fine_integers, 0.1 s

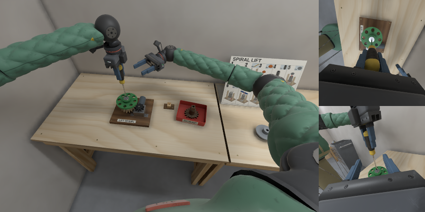R 760 -125 281, -35 93 -7, 94 35 0, 62. L 722 -25 297, 0 -2 -100, 86 -51 1, 29. Base. Head -18 49. Camera 140 -27 720, 62 -20 -76, -31 -95 0
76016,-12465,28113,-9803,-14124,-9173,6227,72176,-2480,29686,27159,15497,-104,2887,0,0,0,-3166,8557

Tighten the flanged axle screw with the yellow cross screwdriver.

76001,-12463,28111,-9803,-14124,-9174,6228,72163,-2472,28993,27186,15481,-106,46,4,1,-2,-3138,8541
